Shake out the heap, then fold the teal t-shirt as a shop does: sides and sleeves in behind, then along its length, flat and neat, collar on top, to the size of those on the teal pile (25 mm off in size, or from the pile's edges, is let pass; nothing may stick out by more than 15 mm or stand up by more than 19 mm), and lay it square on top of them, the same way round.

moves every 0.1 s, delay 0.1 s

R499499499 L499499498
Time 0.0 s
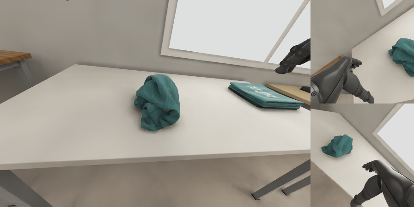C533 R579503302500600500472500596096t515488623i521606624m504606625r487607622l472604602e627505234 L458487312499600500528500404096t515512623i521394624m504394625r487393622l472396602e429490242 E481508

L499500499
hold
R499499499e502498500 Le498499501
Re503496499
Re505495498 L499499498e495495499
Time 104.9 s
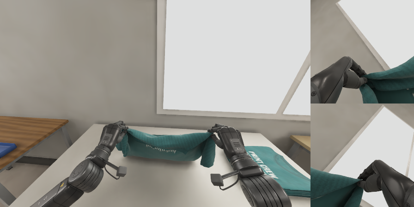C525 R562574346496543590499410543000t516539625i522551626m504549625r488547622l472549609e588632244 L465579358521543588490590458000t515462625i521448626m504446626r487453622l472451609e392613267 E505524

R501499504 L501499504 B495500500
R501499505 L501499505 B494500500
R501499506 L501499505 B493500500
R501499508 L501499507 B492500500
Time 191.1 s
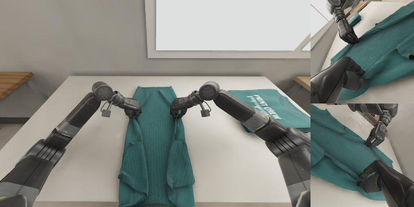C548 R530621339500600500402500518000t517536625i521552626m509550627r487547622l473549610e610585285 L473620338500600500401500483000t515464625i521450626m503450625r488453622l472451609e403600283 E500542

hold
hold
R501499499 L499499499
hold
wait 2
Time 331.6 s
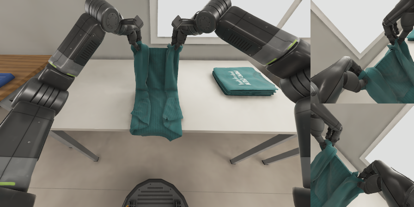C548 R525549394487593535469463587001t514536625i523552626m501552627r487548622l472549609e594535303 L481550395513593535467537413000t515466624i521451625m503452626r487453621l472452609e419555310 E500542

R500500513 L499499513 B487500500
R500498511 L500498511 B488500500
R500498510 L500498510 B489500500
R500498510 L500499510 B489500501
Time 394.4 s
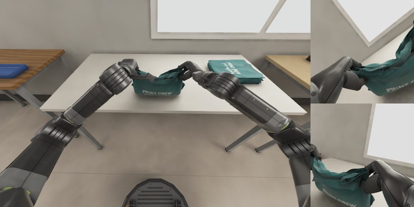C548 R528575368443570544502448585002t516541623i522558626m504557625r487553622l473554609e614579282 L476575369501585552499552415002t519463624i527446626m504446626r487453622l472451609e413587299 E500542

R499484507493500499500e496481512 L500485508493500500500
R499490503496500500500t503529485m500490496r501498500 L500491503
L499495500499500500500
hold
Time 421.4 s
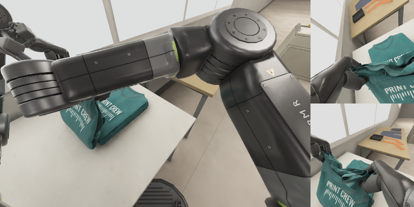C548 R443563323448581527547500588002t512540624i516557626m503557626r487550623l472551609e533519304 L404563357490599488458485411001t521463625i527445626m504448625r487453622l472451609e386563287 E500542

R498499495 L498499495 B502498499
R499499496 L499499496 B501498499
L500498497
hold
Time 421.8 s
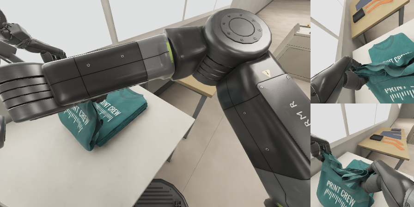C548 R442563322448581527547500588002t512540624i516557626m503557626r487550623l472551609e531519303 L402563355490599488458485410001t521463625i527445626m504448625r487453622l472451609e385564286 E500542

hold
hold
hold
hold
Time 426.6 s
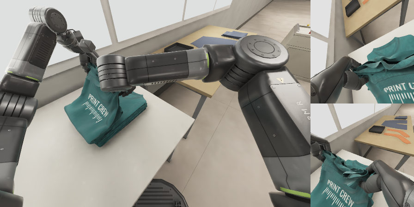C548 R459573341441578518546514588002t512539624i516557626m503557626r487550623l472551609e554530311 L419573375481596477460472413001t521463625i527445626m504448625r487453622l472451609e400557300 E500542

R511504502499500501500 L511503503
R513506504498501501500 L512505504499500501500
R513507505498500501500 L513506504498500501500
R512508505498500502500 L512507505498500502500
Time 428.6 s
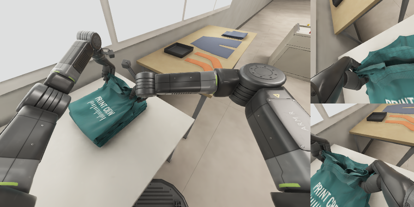C548 R471595353434575511544527586002t512539624i516557626m503557626r487550622l472551609e569546313 L431594386473591468463460416001t521463625i527445626m504448625r487453622l472451609e418559309 E500542

hold
hold
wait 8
R502500500 L501499499
R503501501500499501500 L502500500499499500500
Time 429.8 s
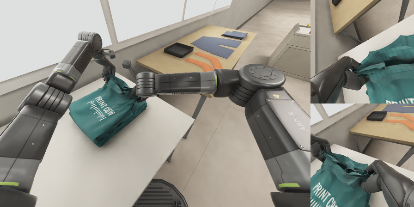C548 R471595353434574510544527586002t512539624i516557626m503556626r487550622l472551609e569546313 L431595387473591468463459416001t521463625i527445626m504448625r487453622l472451609e419559309 E500542

R504503504499498501500 L502502500499498501500
R505503505498497502500 L502503501498497502500
R505504505498497502500 L502505501498497502500
R505505505498498502500 L502505501498498502500
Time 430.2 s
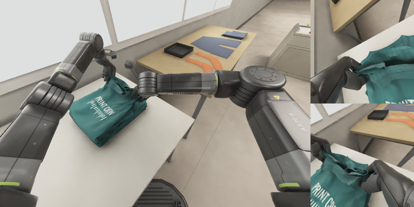C548 R472596354433574508542529586002t512539624i516557626m503556626r487550622l472551609e571548313 L431596387472590466466457416001t521463625i527446626m504448625r487453622l472451609e421559310 E500542

R504506505498498502500e504503500 L502506501498498502500
R503506504498499502500 L502506501498499502500
R503506503498499502500 L501506501498499502500
R502505502498499501500 L500504500
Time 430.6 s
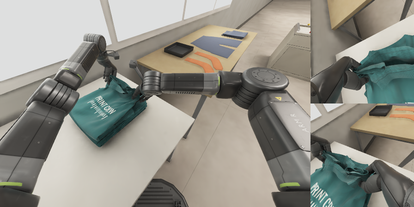C548 R473599356431572504538533586002t512539624i516557626m503556626r487550622l472551609e573549312 L432599388471588462469454417001t521463625i527446626m504448625r487453622l472451609e426557311 E500542

R501504501 L501503499499500501500
R501502500499500501500 L501503498499500501500
hold
hold
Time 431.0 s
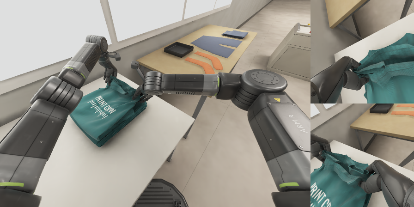C548 R473601357430571501537535586002t512540624i516557626m503556626r487550622l472551609e573550312 L432600388470587460471452417002t521463625i527446626m504448625r487453622l472451609e429556312 E500542

R500499499
hold
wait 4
R502499500 L501499500
R502500501t505523489i503485493m501494496r500504500l499504501 L501500501t498474488i493513494m500503497r500495500l499495501
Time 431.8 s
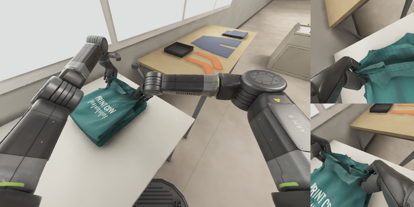C548 R473601357429571501537535586002t512540624i516557626m503556626r487550622l472551609e573551312 L432601388470587460471452417002t521463625i527446626m504448625r487453622l472451609e429556312 E500542

R503500503t503502498i504500498m501505499r500514501l499513501 L502500501t495495497i495499498m500491500r500487501l498485501
R503500503501500499500t502485500i504512499m501511499r500520499l500520500 L502500501501500499500t495512499i496486499m500483500r500479500l499479500
R503499503t502482501i503514500m500513500 L503499502t496516500i498486499m500487500r500484500
R502499503502500499500t501481501i502514500m500512500r500510499l501508499 L503499502501500499500t497518501i498485500m500487500r501492499l501492499
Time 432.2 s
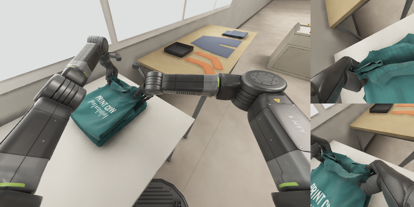C548 R474601358430571502537535586016t515533624i520563625m504564625r487565622l472566610e573551312 L432601390471587461470453417015t516467623i522437625m504436625r487437622l471434610e431555313 E500542

R503499503t500491500i501507500m500506500l501505499 L503499502502500499500t499508500i499493500m500494500r500494499l502494499
R503499503501500499500t500498500i500501500m500501500 L503500501t500502500i500499500
R503499503501500499500t500502500l500503500 L502500501l501497500
R502499503502500499500 L503499501501500499500m500501500
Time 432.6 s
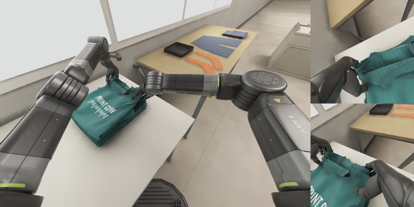C548 R475601360431572503538533587037t515521624i521572625m504572625r487571622l473573609e574551312 L433602391472588462470454416036t515479624i521428625m504428625r487429621l473427609e434553313 E500542

R503499503 L502499501502500499500t500499500e513490501
R503499503501500499500 L503499501e513490500
R504498504502500498500 L504498502503500499500t500497500i500501500r500504500l500504500e508495501
R505498505504500497500 L506498503504500498500t501493499i500503500m500501500r500505500l500505500e499503501
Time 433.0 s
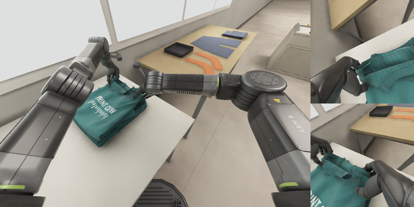C548 R476602362432573504538531587034t515522624i521572625m504571625r487572622l472574609e573551312 L434602393473589464469456416034t515478624i521429625m504429625r487428621l473426609e440549314 E500542

R507496507506500496500 L506496507506500496500t501492499i500504500e486510499
R508497507507500495500 L507496507507500494500t500495499m500501500r500503500l500503500e478517497
R509497509509500494500 L508498506508500494500m500501500r500502500l500502500e474521496
R509496510510500493500 L509497507510500493500t500501501m500502500r500503500l500503500
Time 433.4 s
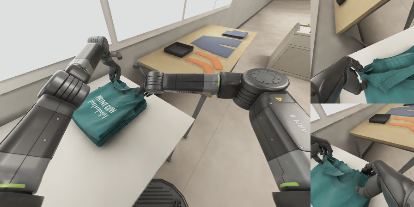C548 R479601365436576510540521589034t515522624i521572625m504571625r487572622l472574609e573549312 L437601397478593471467465412025t515471623i521432625m504430625r487434621l473432609e435552313 E500542

R509497509510500493500 L510497508510500492500t500502501m500501500
R509497509510500493500 L510497509510499492500
R510496510511500492500 L511496510510499492500m500501500r500501500l500501500
R511496511511500492500 L510496509511500493500l500501500
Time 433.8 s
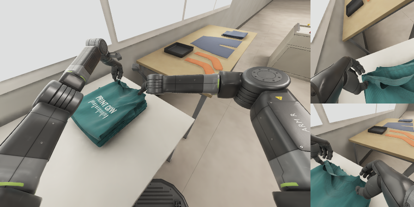C548 R483600370444580521541505591034t515522624i521572625m504571625r487572622l472574609e573548312 L441601401488598484464481409026t515473624i521433625m504431625r487436621l472434609e427559312 E500542

R510496510509500493500e498494500 L509495509510500493500t500505500i500496500m500497500r500492500l500492500
R510495510508500494500 L510494509509500493500
R509492509508500494500 L510492510508500494500
R510490509509501494500 L510490509508500494500
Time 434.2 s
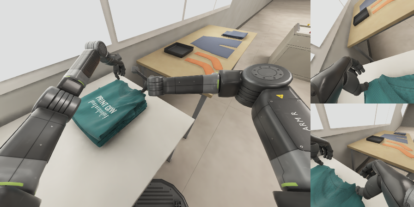C548 R487599375452582531540489591034t515522624i521572625m504571625r487572622l472574609e573546312 L445600406498600497463496407033t515477624i521429625m504429625r487429621l472427609e424564310 E500542

R508486508508500495500 L508486507508500495500
R506482506507500496500 L506482505507500495500
R505477504505500496500e499486499 L504477503505500496500
R503474502504500497500e500483498 L504474502504500497500
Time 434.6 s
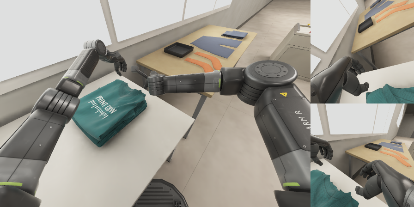C548 R490593378458582540539477589034t515522624i521572625m504571625r487572622l472574609e573544312 L448594410505600507463508407034t515477624i521429625m504428625r487428621l472426609e423565310 E500542

R501472499503500498500 L502471499504500498500
R500471497503500498500 L500470497503500498500
R498471496 L498471495
R497473495 L497474494
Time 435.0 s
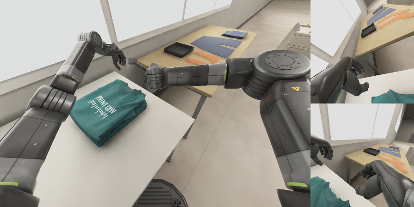C548 R490584379460581543539472588034t515522624i521572625m504571625r487572622l472574609e573537311 L448584410508599511464513408034t515477624i521429625m504428625r487428621l472426609e422562310 E500542

R497479494e497487498 L497478494
R498484495 L497484495
R498491497 L499491497
L500495498
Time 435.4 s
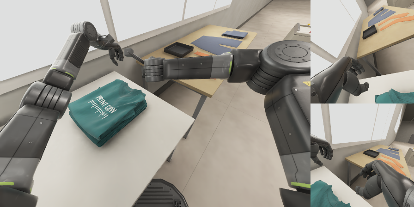C548 R489575377461581543538471588034t515522624i521572625m504571625r487572622l472574609e573532310 L447576408508599511464513408034t515477624i521429625m504428625r487428621l472426609e420558310 E500542

hold
hold
hold
B500498503
B501494512
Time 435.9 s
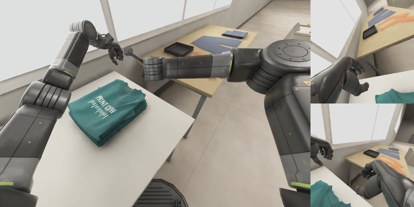C548 R488575377461581543538472588034t515522624i521572625m504571625r487572622l472574609e572532310 L447575408508599511464513408034t515477624i521429625m504428625r487428621l472426609e420558310 E500542

B501487526
B502480539
B503474551
B504470560
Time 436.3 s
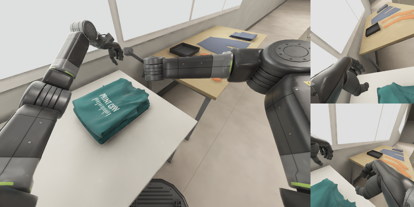C548 R489575377461581543538472588034t515522624i521572625m504571625r487572622l472574609e574532310 L447575408508599511464513408034t515477624i521429625m504428625r487428621l472426609e421558310 E500542

R501499499 B505466568
B505463571
B505462574
B506462575
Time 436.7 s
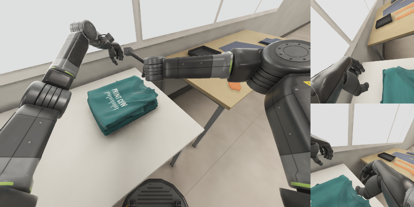C548 R489575377461581543538472588034t515522624i521572625m504571625r487572622l472574609e573532310 L447575408508599511464513408034t515477624i521429625m504428625r487428621l472426609e420558310 E500542

B506465571
B505467566
B504471559
B503476548
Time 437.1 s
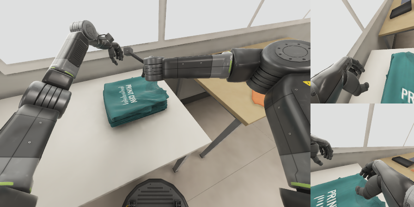C548 R488575377461581543538472588034t515522624i521572625m504571625r487572622l472574609e572532310 L446575408508599511464513408034t515477624i521429625m504428625r487428621l472426609e420558310 E500542

B502482536
B501488523
B500495510
hold
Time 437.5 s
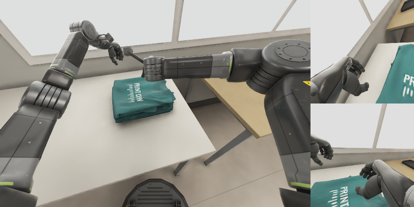C548 R488575377461581543538472588034t515522624i521572625m504571625r487572622l472574609e572532310 L446575408508599511464513408034t515477624i521429625m504428625r487428621l472426609e419558310 E500542

hold
R506499500501497498500t500505500i500496500m500495500r500495500l500495500 L500499495500499500500t500506500i500494500m500495500r500494500l500494500 B500500500
R515499501501494497500t500510500i500490500m500490500r500489500l500489500 L501499490499497501500t500512500i500489500m500489500r500488500l500488500
R525499503502491495500t500504500i500499500m500499500r500495500l500494500 L501500484499495502500t500516500i500484500m500484500r500486501l500484499
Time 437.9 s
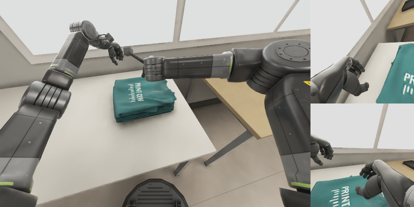C548 R489575377461581543537471588033t515523624i521571625m504570625r487571622l472573609e574532310 L447575408509599511464513408036t515478624i521428625m504427625r487427621l472425609e420558309 E500542

R529498503503488494500t501514497i500493499m500497499r500495500l500495500 L501501480499494502500t500518500i500483500m500483500r500483500l500484497
R531498503503486493500t500502500i500497500m500496500r500497500l500497500e533497488 L501502479498494501500t500518500i500482500m500482500r500485500l500486495
R531498503503485493500t499502500m500495500e533496486 L501503479498494501500t500518499i500483499m500482500r500485500l500487494
R530499503503485492500t499498501i500497500m500496500e531495485 L501503479498494502500t500513499i500488499m500487500r500486500
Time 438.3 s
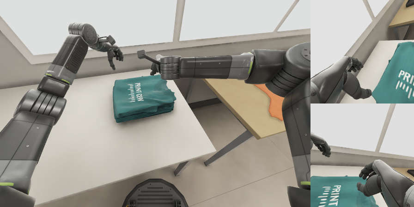C548 R499575378461583540520466592014t516535623i521563625m504564625r487563622l472565609e585531306 L446576401506599510471511405077t515499624i521407626m504407625r487407622l472405607e413564307 E500542

R530500503503486492500t500510497i500495498m500498499 L502504479498494502500i500494499l500494497
R528499503503486492500t500500501i500499500m500499500 L503504479498493502500l500498499
R528499503503486493500t501505499i500498500m500499500 L503505479498493501500m500499500
R527500502505486495500t501510497i499494499m500496499 L503505480498493501500
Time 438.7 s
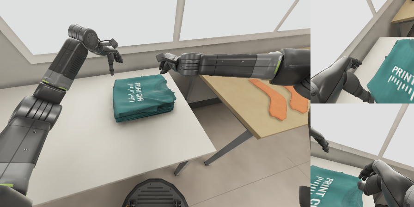C548 R511575380463586536498461592007t515538623i521559624m504560625r487561622l472563609e597529300 L447578393502600508479509403096t515512623i521394624m504394625r487394622l472395602e409568303 E500542

R527502501508487497500t500499500i500501500m499500500 L504506481498493500500
R527506500510488498500t499494502m500501501 L504507481498493500500
R528509499510488499500 L504509481498493500500
R527511499511488500500i500501501 L504509482498494501500
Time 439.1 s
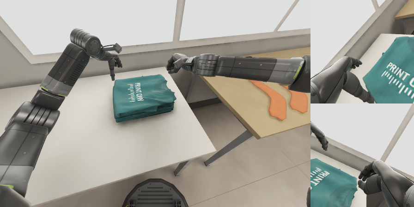C548 R522576381462585537479453586006t515538623i521559625m504559625r487561622l472563609e607532294 L448581385501600506489506401096t515512623i521394624m504394625r487393622l472396602e406571301 E500542

R527514500511488500500 L504510482498494500500
R526517499511488500500 L503510482498493500500
R524518499511488500500 L503511483499493500500
R522520498511487499500 L503511484499494500500
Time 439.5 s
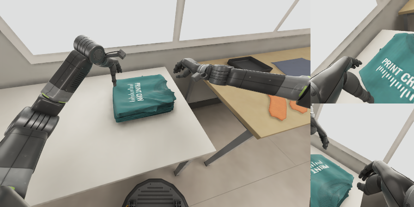C548 R532581381456579542465441573012t515534625i521560626m504560626r487561622l472563609e616543288 L449585378501600504499504400096t515512623i521394624m504394625r487393622l472396602e404575299 E500542

R521521499511487499500 L504512484499494500500
R518520499511488500500 L503513484498494500500
R516521498510488501500 L503514484498494500500e498506495
R512523497510488503500 L503514486499494500500
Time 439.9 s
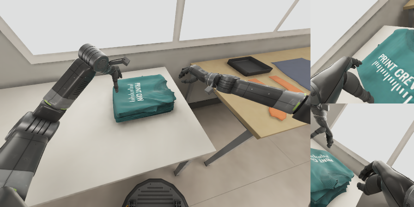C548 R540590381449573546453432556012t515534625i521560626m504560626r487561622l472563609e619555284 L451590372500600503507503400096t515512623i521394624m504394625r487393622l472396602e403579297 E500542

R510524498510489505500e494535499 L503513486499494500500
R507523498508491505500e492532501 L503512488499495500500
R505517498505493504500 L502508492499496500500
R502508498503496502500 L500504495
